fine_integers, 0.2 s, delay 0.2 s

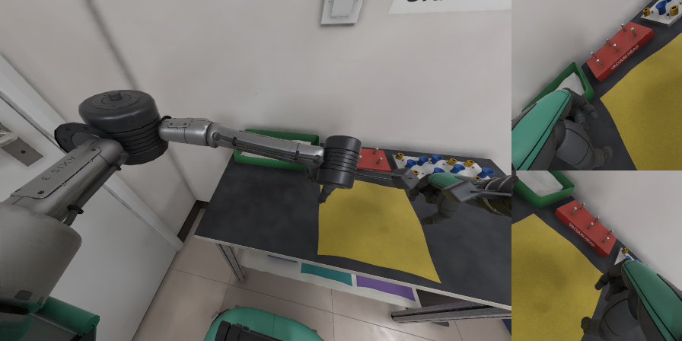R 468 -288 68, -1 -1 -100, 100 10 -1, 30, tips 15 16 124, 15 78 125, 6 44 75, -10 40 66, -21 39 60. L 476 -66 69, 0 0 -100, -100 7 0, 30, tips 15 -15 124, 15 -78 125, 6 -43 74, -10 -40 66, -21 -39 59. Base. Head 14 35. Camera 173 21 444, 65 20 -73, 24 -97 -5
46771,-28777,6783,21085,23285,-139,3028,1489,1558,12410,1477,7816,12512,632,4356,7457,-978,4047,6643,-2144,3877,5971,47622,-6557,6851,-21454,22949,51,3017,1481,-1532,12429,1490,-7786,12514,579,-4313,7406,-987,-4010,6597,-2119,-3875,5938,0,0,0,2480,6192

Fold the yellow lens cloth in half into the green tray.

45967,-30687,4783,21095,23277,-173,3043,1497,1537,12410,1480,7822,12510,630,4354,7465,-980,4051,6644,-2125,3874,5981,46841,-8966,4866,-21458,22964,23,2994,1493,-1557,12427,1450,-7805,12510,573,-4317,7328,-991,-4010,6649,-2089,-3877,5939,5,19,-2,2481,6190
